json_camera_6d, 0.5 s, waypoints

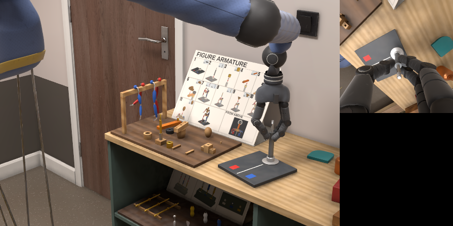R 333 68 1811, 2 94 35, 100 -5 6, 2, tips 0 -14 176, 15 12 178, -15 10 178. Base. Camera 825, -1 -94 -35
{"arm": {"position": [0.333, 0.068, 1.811], "rotation": [-0.075, -0.349, 0.934, 0.997, -0.047, 0.063], "gripper": 0.002, "thumb": [0.000, -0.014, 0.176], "index": [0.015, 0.012, 0.178], "middle": [-0.015, 0.010, 0.178]}, "base": [0.000, 0.000, 0.000]}

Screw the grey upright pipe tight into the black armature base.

{"arm": {"position": [0.333, 0.068, 1.810], "rotation": [-0.346, -0.326, 0.880, 0.938, -0.140, 0.317], "gripper": 0.013, "thumb": [0.000, -0.020, 0.176], "index": [0.015, 0.018, 0.178], "middle": [-0.015, 0.018, 0.178]}, "base": [0.000, 0.000, 0.000]}
